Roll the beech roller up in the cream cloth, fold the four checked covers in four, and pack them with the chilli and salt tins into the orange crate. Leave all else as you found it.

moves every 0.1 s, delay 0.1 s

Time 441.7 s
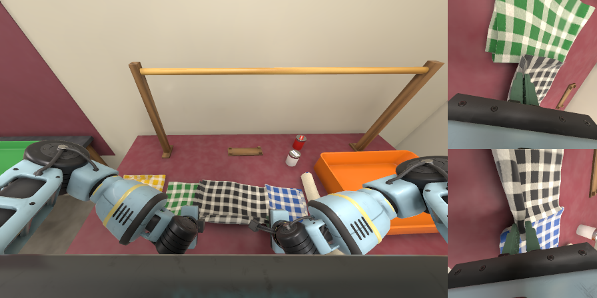C545 R539649301502584554501446584013e606571291 L470649303502585552502448585002e404570301 E500545

R500517485e500522491 L499517484
R500514486e498516494 L500515486
R500512489e497511497 L500512489
R500508493 L499508493
R500504497 L499504496
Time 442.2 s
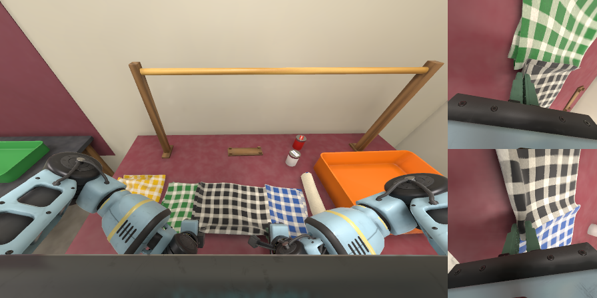C545 R539657294502584554501446584013e606582287 L470656296502586552502448585002e407578299 E500545

hold
hold
hold
R500498500500500500519 L500499500499500500522
R500497500
R500497498498500500500 L500498499498500500500
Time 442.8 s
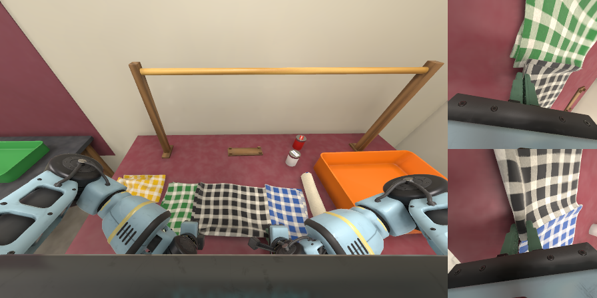C545 R539657294502584554501446584030e606582287 L470657295502586551502449586013e407579299 E500545

R500498496496500500500 L500498497496500500500
R500497495493500500500 L500496495493500500500
R500494494490500500500 L500494493490500500500
R500489493486500500500 L499489493487500500500
R500485492485501500504 L499485493485500501505
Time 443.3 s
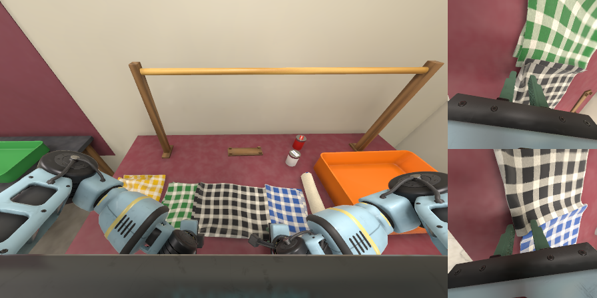C545 R539655292502589546501454589032e607579287 L470655293502591542502457590024e405576299 E500545

R500484496488502501500 L500484498487502501500
R501485500490504501505 L501485503491504501510
R502482503490506501500 L500483507491506502500
R502479504488507502506 L500479510489508502508
R502479504488509502500e507478500 L500479513489510502500e496470503
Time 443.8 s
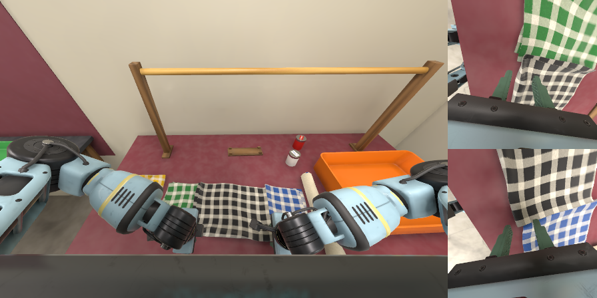C545 R539647290502597524507476597041e611570288 L470647293501598522507478597039e401565301 E500545

R503481503490511501507 L500482514491511502506e498473502
R503482503493513501500 L500484515494512501500
R504484504495514501506 L500484517496514501507
R505485505497515501500 L499485518497516501500
R505486505497516501507 L498486519498516501506
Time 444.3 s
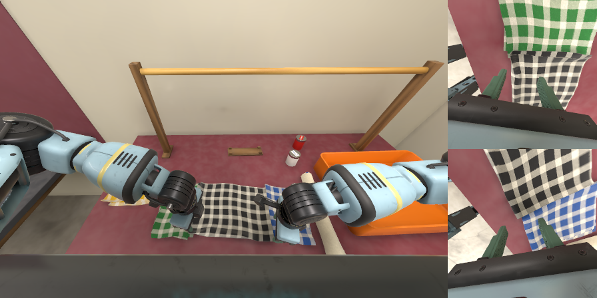C545 R541636292501600508529492596060e614561287 L470637301501600507529493596060e399552301 E500545

R506487504497516500500 L497488520498515501500
R507489504497515500506 L496489521498515500507
R507490503497515501500 L496490523498516500500
R507492502498515501503 L496492523498515501503
R506494502498512500500 L497494518499512501500
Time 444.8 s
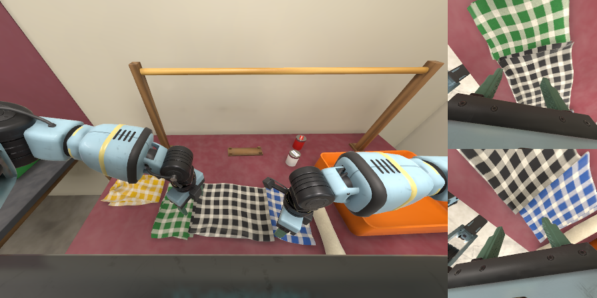C545 R544629294501600502555498583073e618558284 L469630312502600502555497583073e398546300 E500545

R504497502498508500500 L497496513499509501500
R502499501499504500500 L498499507
hold
L500500500
hold
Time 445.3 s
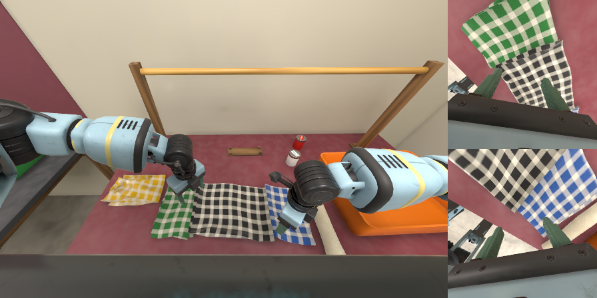C545 R546628295501600500566500575076e620558282 L467628318501600500566500575076e398545300 E500545

R499500500500501500500 L501500501500501500500
R493502499500504500500 L506502504500504500500
R486504498500507500500 L511503508500507500500
R480506498500510500500 L517506512500511500500
R475507498500513500500e477507520 L522508515500513499500e524504510
R473509497500515500500 L524509515500515499500
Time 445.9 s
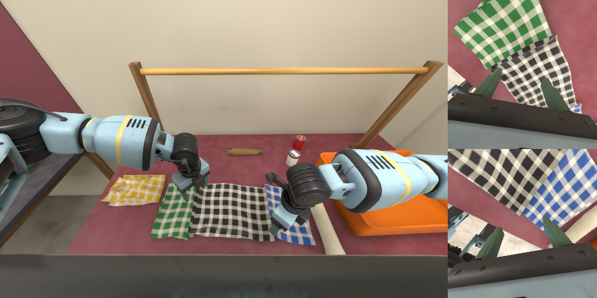C545 R541629294501600500573500568076e616560286 L472629321500600500573500568076e403546303 E500545

R474509497500515500500 L523509515501515500500
R475510498500515500500 L522510513501515500500
R476511498500515500500 L521511512500515500500
R477513499500515500500 L521512512500515500500
R478513499500515500500 L521513512501515499500
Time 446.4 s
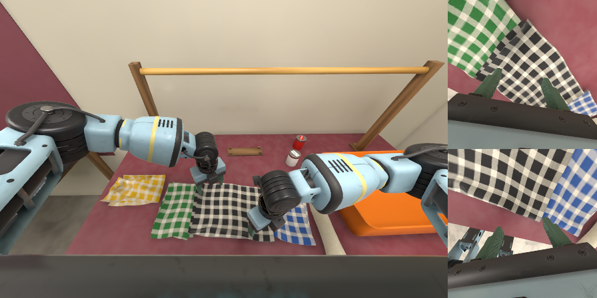C545 R525635292501600500590499543076e599568296 L485635329500600499591500542076e419552307 E500545

R479513499500515500500 L520513510501514499500
R480513500500514500500 L519513509500514500500
R481514501500512500500e481511505 L519514508500512500500
R482516501501510500500e481511504 L519516508501510500500
R482517501501509501500e483513502 L518517507501510500500
